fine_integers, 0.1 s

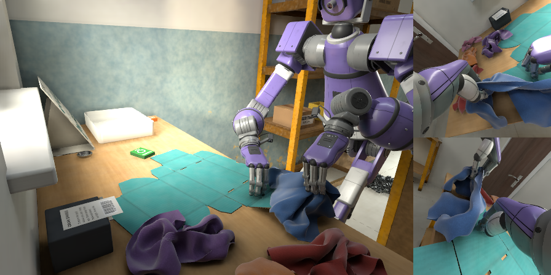R 525 87 755, 17 30 -94, 46 82 34, 0, tips 13 52 121, 22 46 124, 3 51 124, -13 51 122. L 500 230 834, 0 0 -100, -99 -15 0, 0, tips 15 -37 125, 19 -53 126, 2 -49 126, -13 -47 122. Base. Camera 1036 560 1155, -53 -78 -33, -83 55 2
52542,8707,75534,7597,29087,5165,0,1346,5210,12062,2226,4588,12383,326,5095,12432,-1255,5077,12182,49977,22961,83448,23800,-20498,-70,0,1457,-3716,12475,1935,-5260,12596,155,-4948,12645,-1276,-4661,12177,0,0,0

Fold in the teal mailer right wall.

52027,8352,73094,7575,29311,4614,0,1888,7146,11002,1874,3311,11707,463,4152,12051,-1254,5085,12181,49945,23526,83648,23794,-20472,-105,0,1944,-7009,10895,1956,-3256,11671,503,-3818,12018,-1275,-4730,12174,-12,6,1
